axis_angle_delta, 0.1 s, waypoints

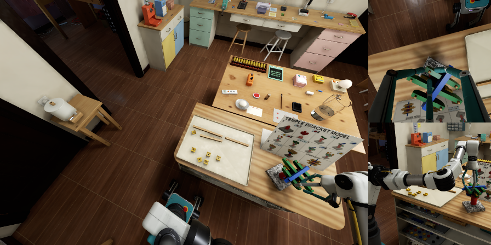R 546 -513 184, 0 0 -100, 59 80 0, 30, tips 0 -22 199, 18 11 199, -18 10 200. Base. Camera 219 22 932, 41 25 -88, 50 -87 -1

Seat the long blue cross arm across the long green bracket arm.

position: -0.3 -0.1 -1.7; rotation: -0.70 0.71 0.03 0.9; gripper: 3.0; thumb: 0.0 0.0 0.0; index: 0.0 0.0 -0.1; middle: 0.0 0.0 0.0
base: 0.0 -0.1 0.0
